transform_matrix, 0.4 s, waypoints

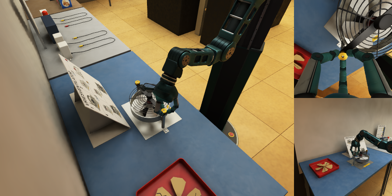R 518 -178 133, 0 0 -100, -98 18 0, 21, tips 0 -20 153, 17 10 152, -16 9 152. Base. Camera 958 26 717, -58 -38 -72, -52 86 -4
matrix: -0.183 -0.983 0.002 0.518 -0.983 0.183 -0.003 -0.178 0.003 -0.003 -1.000 0.133; gripper: 0.021; thumb: 0.000 -0.020 0.153; index: 0.017 0.010 0.152; middle: -0.016 0.009 0.152
base: 0.000 0.000 0.000

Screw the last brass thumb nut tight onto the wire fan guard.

matrix: 0.549 -0.836 0.001 0.518 -0.836 -0.549 -0.003 -0.179 0.003 0.001 -1.000 0.133; gripper: 0.029; thumb: 0.000 -0.025 0.152; index: 0.020 0.012 0.152; middle: -0.020 0.012 0.152
